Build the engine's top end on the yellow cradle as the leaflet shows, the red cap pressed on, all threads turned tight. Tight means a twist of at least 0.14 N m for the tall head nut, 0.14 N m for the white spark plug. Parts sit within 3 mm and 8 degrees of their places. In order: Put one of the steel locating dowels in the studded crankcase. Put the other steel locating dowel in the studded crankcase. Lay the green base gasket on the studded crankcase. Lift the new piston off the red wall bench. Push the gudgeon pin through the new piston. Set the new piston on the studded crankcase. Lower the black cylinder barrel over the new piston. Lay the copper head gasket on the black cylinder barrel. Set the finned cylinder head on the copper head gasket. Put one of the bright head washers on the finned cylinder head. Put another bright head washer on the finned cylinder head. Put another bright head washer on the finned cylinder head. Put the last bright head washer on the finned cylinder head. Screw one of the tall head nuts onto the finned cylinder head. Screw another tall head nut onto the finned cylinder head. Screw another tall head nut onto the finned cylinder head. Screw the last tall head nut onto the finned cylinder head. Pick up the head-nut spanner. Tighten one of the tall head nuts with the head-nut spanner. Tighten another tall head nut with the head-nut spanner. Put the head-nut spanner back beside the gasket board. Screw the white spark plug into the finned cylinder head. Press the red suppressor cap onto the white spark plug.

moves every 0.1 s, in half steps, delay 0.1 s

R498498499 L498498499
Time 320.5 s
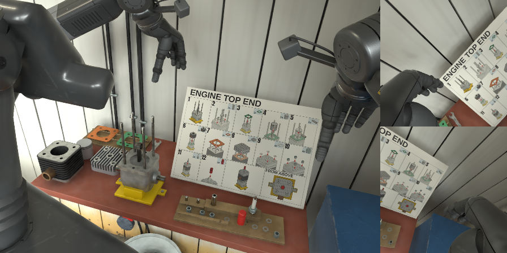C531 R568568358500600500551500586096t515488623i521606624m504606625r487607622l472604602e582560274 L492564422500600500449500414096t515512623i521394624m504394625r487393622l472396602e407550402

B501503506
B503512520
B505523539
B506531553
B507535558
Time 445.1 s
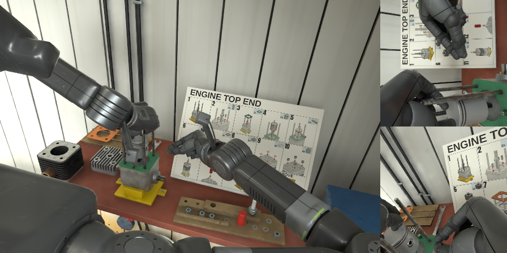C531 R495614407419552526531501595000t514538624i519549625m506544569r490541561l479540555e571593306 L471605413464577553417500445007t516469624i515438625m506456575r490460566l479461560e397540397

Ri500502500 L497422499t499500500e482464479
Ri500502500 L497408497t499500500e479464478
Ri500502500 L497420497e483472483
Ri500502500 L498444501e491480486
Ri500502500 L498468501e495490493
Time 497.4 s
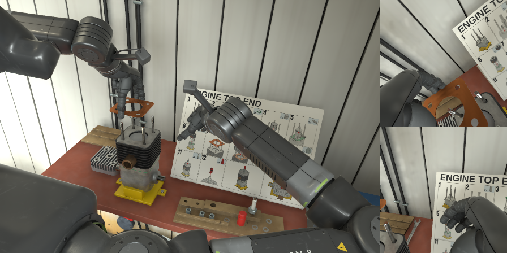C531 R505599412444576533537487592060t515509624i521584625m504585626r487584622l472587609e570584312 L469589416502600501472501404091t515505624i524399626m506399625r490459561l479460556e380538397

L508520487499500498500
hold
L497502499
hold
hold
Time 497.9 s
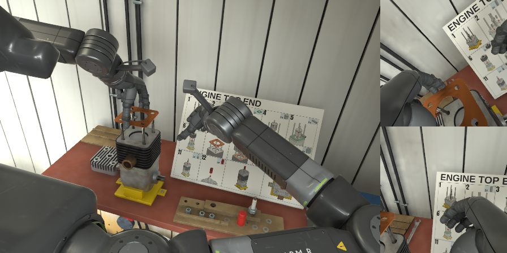C531 R504599412444576533537487592060t515509624i521584625m504585626r487584622l472587609e570584312 L470592415503600500472501404091t515505624i524399626m506399625r490459561l479460556e382539398

L497502497499500498500
L497510499
L497514499
L497516499
L497516499
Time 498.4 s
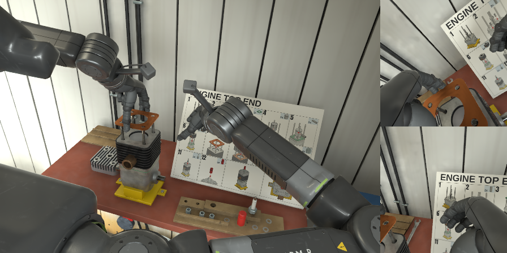C531 R504599412444576533537487592060t515509624i521584625m504585626r487584622l472587609e570584312 L470595414504600500472501404091t515505624i524399626m506399625r490459561l479460556e382540398

L497516499
hold
hold
hold
hold
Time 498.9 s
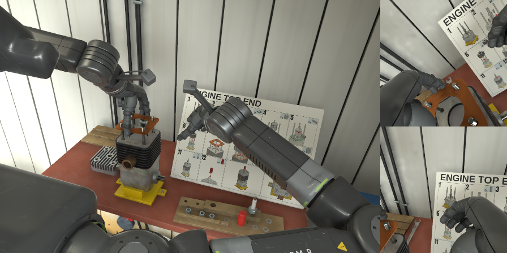C531 R505599412444576533537487592060t515509624i521584625m504585626r487584622l472587609e570584312 L470598414504600500472501404091t515505624i524399626m506399625r490459561l479460556e382541399

L497498499
L497500499499500496500
L496506499497500492500
L494512500497500484500
L492518501493500475500e460526512
L491520499492500471500e453530512
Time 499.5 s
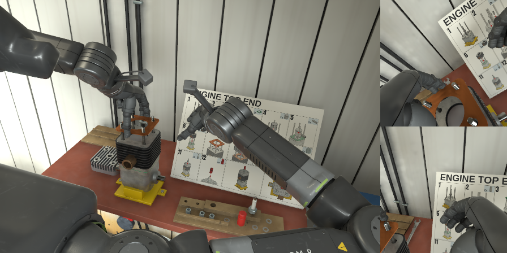C531 R505599412444576533537487592060t515509624i521584625m504585626r487584622l472587609e570584312 L470599415509600498472501404091t515505624i524399626m506399625r490459561l479460556e379543400

L491520499493500473500
L493518498493500481500
L497516499496500489500
L497510499
L497504499
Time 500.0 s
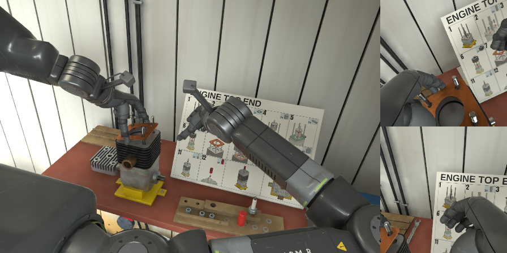C531 R504599412444576533537487592060t515509624i521584625m504585626r487584622l472587609e570584312 L470605415529595493473501404091t515505624i524399626m506399625r490459561l479460556e370550403

hold
Li500502500l500500499
Lt500501499i500500499m500503500r500501505l500501504
Lt500510499i500494499m500494500
Lt500512498i500492498m500492500l501501504
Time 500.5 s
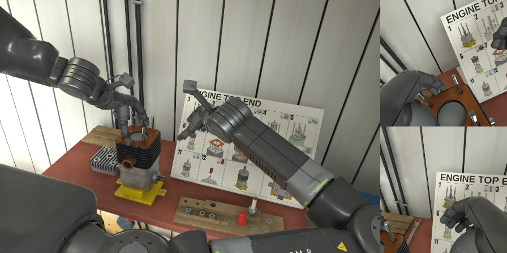C531 R505599412444576533537487592060t515509624i521584625m504585626r487584622l472587609e570584312 L470605415529595493473501404084t515501625i524402626m506402625r490460564l478460557e370551403

hold
hold
hold
hold
L497492499
L496482499
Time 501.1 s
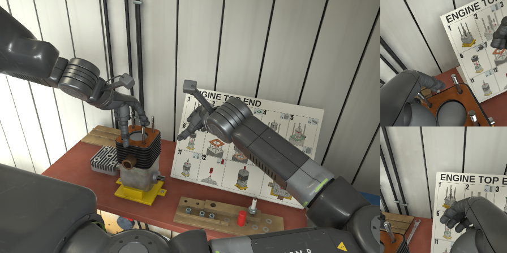C531 R505599412444576533537487592060t515509624i521584625m504585626r487584622l472587609e570584312 L470605415529595493473501404096t515512623i524399626m506394625r490460566l479461560e370551403

L492458501
L486430503
L484420501e485468480
L485432501e487470481
L492458501
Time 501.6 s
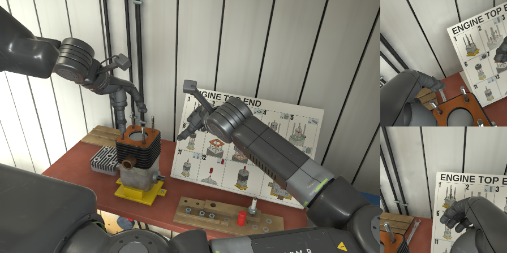C531 R504599412444576533537487592060t515509624i521584625m504585626r487584622l472587609e570584312 L468593415529595493473501404096t515512623i524399626m506394625r490460566l479461560e367546400

L496480501
hold
L497498499
hold
Lt500501500i500494498m500499500
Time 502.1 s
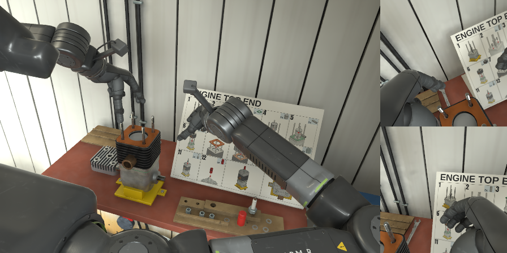C531 R505599412444576533537487592060t515509624i521584625m504585626r487584622l472587609e570584312 L467588415529595493473501404096t515512623i524399626m506394625r490460566l479461560e366544399

Lt500506497i500487495m500495498r500501505l500500501
Lt500515492i499480489m499487493r498491529l500500515
Lt501520487i498480486m498481487r496456547l497480540
Lt500517487i498484486m498482486r493419534l492439539
Li498494493r498421508l488418508
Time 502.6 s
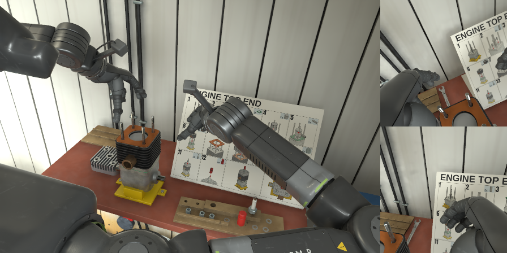C531 R504599412444576533537487592060t515509624i521584625m504585626r487584622l472587609e570584312 L467588415529595493473501404096t515530613i522378615m505378616r486437608l478454591e366544399

Li499495494m500494495r502457494l492439487
Lt498501498r503482492l499473483
Lt500501499r502493496l502492492
L496502499t501495504i500507506m500506505r501502503l504503504
L491510505t501489509i500511510m500512510r500511509l502506507
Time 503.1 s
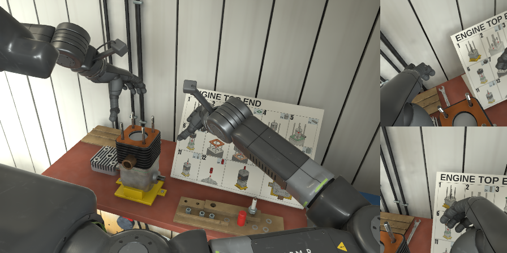C531 R505599412444576533537487592060t515509624i521584625m504585626r487584622l472587609e570584312 L467588415529595493473501404096t514536607i521371607m504370608r487371605l470378587e366544399

L485526512t501489509i500511509m500512510r500512509l502507508
L476542521501502502500t500491507i500505504m500505504r500505504
L468558530t500497503r500503502
L462570537501500502500t500504497i500502501m500501500e470542510
L458582538m500503502e469544509
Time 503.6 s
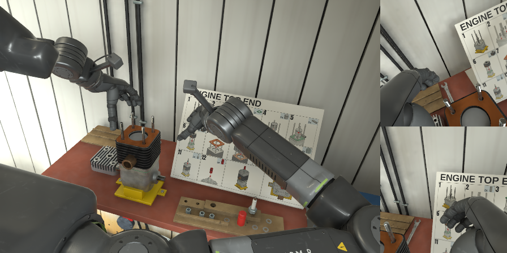C531 R505599412444576533537487592060t515509624i521584625m504585626r487584622l472587609e570584312 L462599421528596493472501404096t515523617i521382617m504381618r487382615l472386595e362549401

L459582540501500502500t500500499e465548508
L457582540t500497502e468550507
L457584540t500496503e472550504
L457584540501500502500m500501500e469548502
L457584540t500497501i500503502e473546501
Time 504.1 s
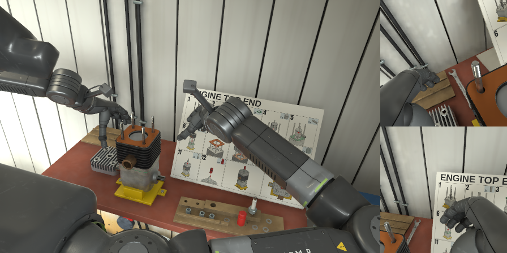C531 R504599412444576533537487592060t515509624i521584625m504585626r487584622l472587609e570584312 L451621432527596493472500404096t515524617i521384618m504384620r487383616l472386595e353562402

L461578539501500502500t500499501i500500501m499500500e479542501
L465566533501500502500m500499500e483536500
L474548524e489526500
L482532515
L490516508
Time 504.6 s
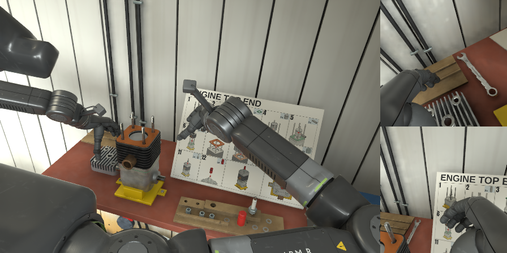C531 R504599412444576533537487592060t515509624i521584625m504585626r487584622l472587609e570584312 L442639441525597493471500404096t515523618i521384619m504384620r487383616l472386595e348572402

hold
hold
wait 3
L500496500
hold
hold
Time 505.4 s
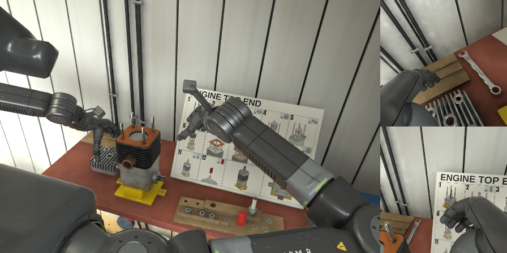C531 R504599412444576533537487592060t515509624i521584625m504585626r487584622l472587609e570584312 L442640441525597493472500404096t515523618i521384619m504384620r487383616l472386595e348573402

hold
L499504498
L499512498
L499528498
L499538498
L500540500
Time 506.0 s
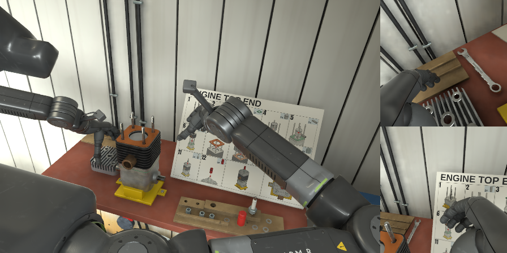C531 R504599412444576533537487592060t515509624i521584625m504585626r487584622l472587609e570584312 L442644441525597493472500404096t515523618i521384619m504384620r487383616l472386595e348575403

L500532500
L499522498
L497514499
hold
hold
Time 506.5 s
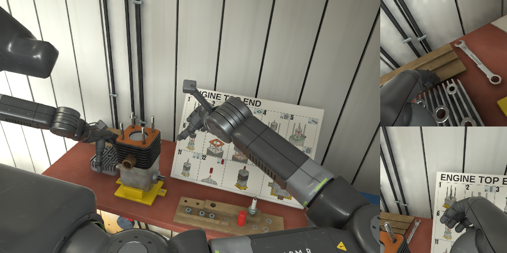C531 R504599412444576533537487592060t515509624i521584625m504585626r487584622l472587609e570584312 L442651442525597493472500404096t515523618i521384619m504384620r487383616l472386595e349580404

L499498498
Lt500491504i500508504m500505503r500504503l500504504
hold
Lt500492504i501507504m500506503r500505503l500505504
Lt500496502i501505503m500505503r500505503l500505504
Lt500497502i500505503m500505503r500505503l500507505
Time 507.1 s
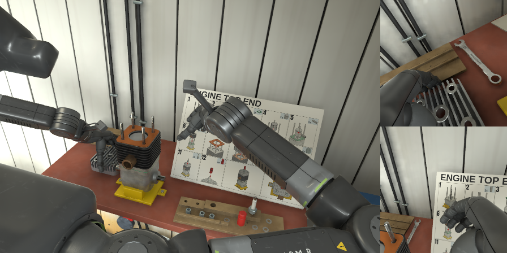C531 R504599412444576533537487592060t515509624i521584625m504585626r487584622l472587609e570584312 L442652442525597493472500404096t515515622i521391622m504389623r487387618l472391599e349580404

Lt500499500i500502500m500505502r500505502
Lt500499500i500501500m500506501r500506501
Lm500505500r500505500l500499499
Li500498499m500505500r500506500
Li500499500m499500500r500506500
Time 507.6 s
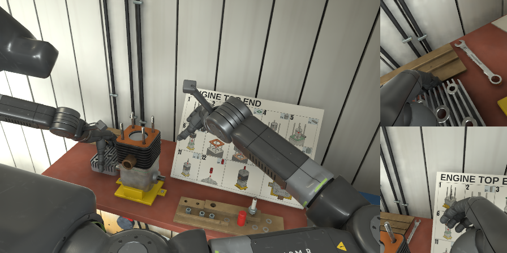C531 R504599412444576533537487592060t515509624i521584625m504585626r487584622l472587609e570584312 L442651442525597493472500404096t516517621i521392623m504397625r488396621l472398603e349580404

Lt499477506i500508502m500504500r500503501l500502501
Lt500458507i499518505m500509501r500503501l500503502
Lt500444504i499524504m500514501r500505501l500504502
Lm500515501r501508501
Li500523504m501517501r501510502l501503501
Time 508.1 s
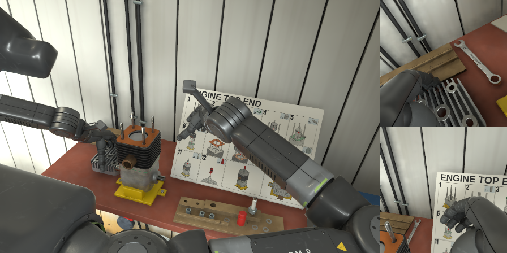C531 R504599411444576533537487592060t515509624i521584625m504585626r487584622l472587609e570584312 L442651441525597493471500404096t518510624i521395624m503397625r487397621l472398604e349580404

Lt497451501l501500500
L498498501t496451501l501499499
L498496501e503490501
L498492501t495452501r501509502l500501501
L499484498l500499500
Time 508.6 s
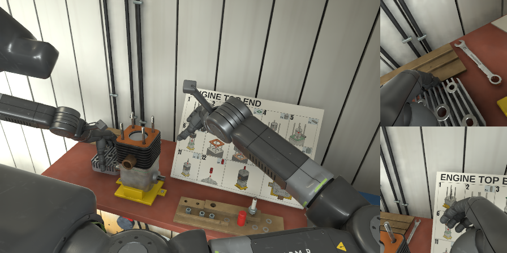C531 R504600412444576533537487592060t515509624i521584625m504585626r487584622l472587609e570584312 L442651442525597493472500404096t517510624i521395624m504396625r487397621l472397603e350578404

L499472498
L499458498l501503502
L499458498
L500464500l501505503
L500476500
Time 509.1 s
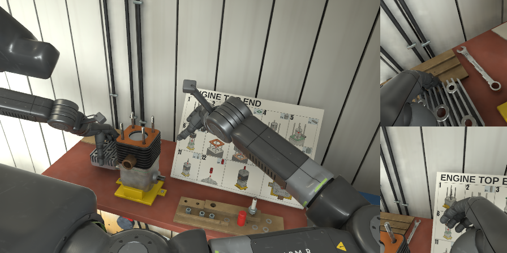C531 R504599412444576533537487592060t515509624i521584625m504585626r487584622l472587609e571584312 L442644441525597493472500404096t515510624i521395624m504396625r487396622l472397603e348575403

hold
L497492499t499453501l501505503
hold
hold
L501484496
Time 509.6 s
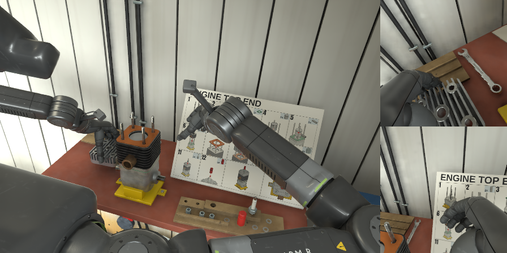C531 R504599412444576533537487592060t515509624i521584625m504585626r487584622l472587609e571584312 L442643442525597493472500404096t515510624i521395624m504396626r487397622l472398603e348575403

L501470491
L503444484
L504424480501500502500e499458492
L506402475e498446488
L508390470e498444488
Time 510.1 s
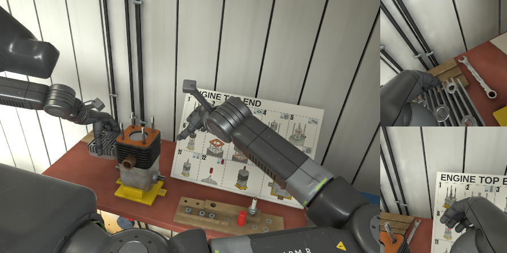C531 R504599412444576533536487592060t515509624i521584625m504585626r487584622l472587609e570584312 L443628438525597493472500404096t515510624i521395624m504397626r487397622l472398604e347567401

L508384470e501448485
L507388470e505446483
L507388470t499454502i499523504e505450483
L508384470500502500500e507450483
L510392469e514452485
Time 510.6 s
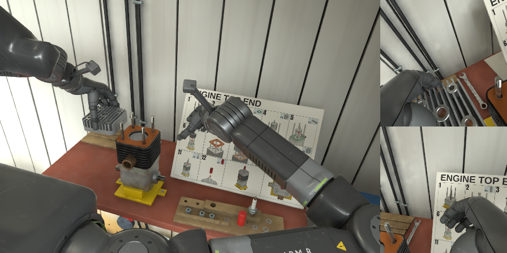C531 R504599412444576533537487592060t515509624i521584625m504585626r487584622l472587609e570584312 L445599430524597493471500404096t516511623i521395624m504397626r487397622l472398604e347553397

L519400468e521452486
L534420465501500502500e533454493
L551440463e553458501
L570466459499502503500e574462506
L585488458499502503500e584468509
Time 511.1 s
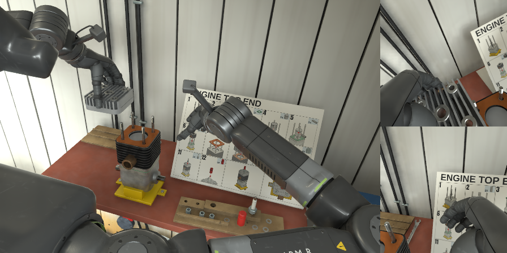C531 R504599412444576533537487592060t515509624i521584625m504585626r487584622l472587609e570584312 L456582421523597492471499404096t516511623i521396624m504397626r487397622l472398604e359542395

L586502460501502502500e587474508
L577508465t498454502i500522504r501508501e578482505
L545514476501500502500
L514512491
L496504499
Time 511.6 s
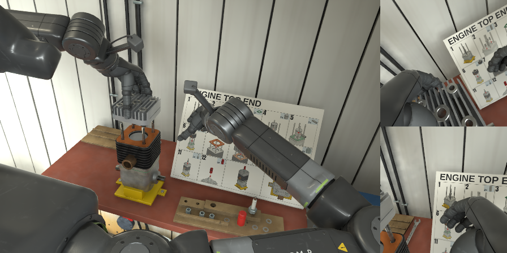C531 R505599412444576533537487592060t515509624i521584625m504585626r487584622l472587609e570584312 L473585414520598492470499405096t516511623i521396624m504397626r487397622l472398604e375538397

hold
hold
L499496498
hold
Lt498455502l501505502
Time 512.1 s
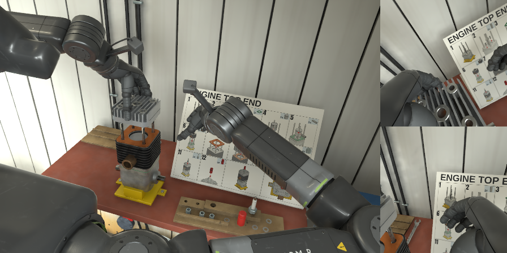C531 R505599412444576533537487592060t515509624i521584625m504585626r487584622l472587609e570584312 L472586414521598492470499405096t516511623i521396624m504397626r487397622l472398604e375538397

hold
L493496498l501502501
Ll501500500
hold
L497494499t497456502l501503502
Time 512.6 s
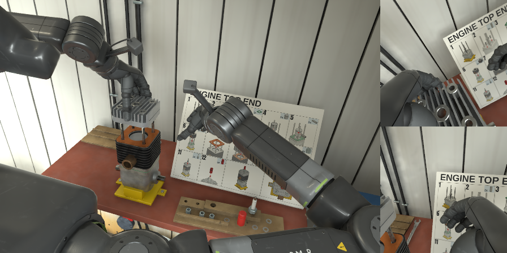C531 R504599412444576533537487592060t515509624i521584625m504585626r487584622l472587609e570584312 L472586414521598492470499405096t516511623i521396624m504397626r487397622l472398603e374538397

hold
L497498499501500497500
L497502499501500496500l501507504
L497508499
L497510497
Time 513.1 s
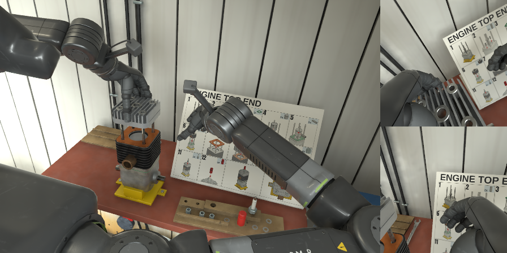C531 R505599412444576533537487592060t515509624i521584625m504585626r487584622l472587609e570584312 L472587414523597493470500405096t515511623i521396624m504397626r487398622l472399604e374539397

L497510497
L496508499t498456503r500508501l501505502
L496504499
L497498499501500497500l501502501
Ll501500500
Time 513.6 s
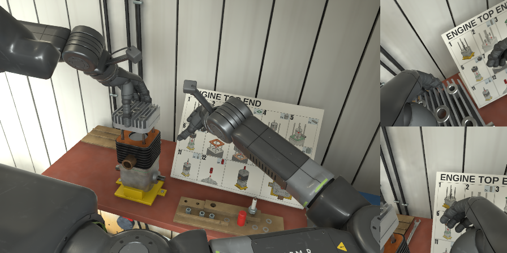C531 R505599412444576533537487592060t515509624i521584625m504585626r487584622l472587609e570584312 L472590414523597493470500405096t515512623i521397624m504398626r487398622l472399604e374541398

hold
Lt499456503l501503502
hold
L497496497l501506503
L497504497l501508504
L497514497
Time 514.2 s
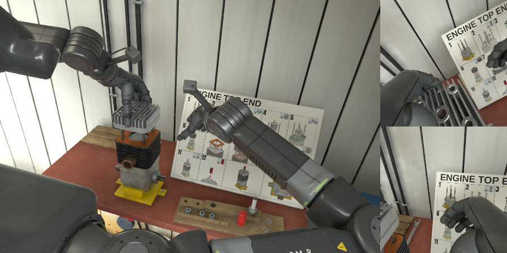C531 R505599412444576533537487592060t515509624i521584625m504585626r487584622l472587609e570584312 L472590414524597493470500405096t515512623i521397624m504398626r487398622l472399604e373541398

L497526499
L497534499
L497534497t499456503r500508501l501506503e506510506
L497524497500500500500e504508505
L497516497e503506503
